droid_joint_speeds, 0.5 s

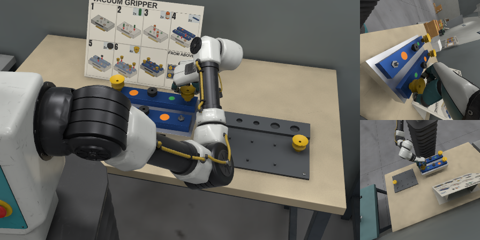R joints 22 34 98 69 -89 -83, 513 -309 152, 42 -2 -91, 3 100 -1, 22, tips 14 21 124, 14 70 125, 7 45 63, -10 42 56, -22 42 51. Torso joints 434. Base. Camera -463 -347 938, 73 5 -68, 6 -100 -1

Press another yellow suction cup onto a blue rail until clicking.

[-0.03, -0.03, -0.06, -0.03, 0.04, -0.07, 0.94, 0.009, 0.023, -0.011, 0.005, -0.019, -0.011, 0.000, 0.000, 0.000, 0.000, 0.000, 0.000, 0.000, 0.000, 0.000, 0.000, 0.000, 0.000, 0.000]
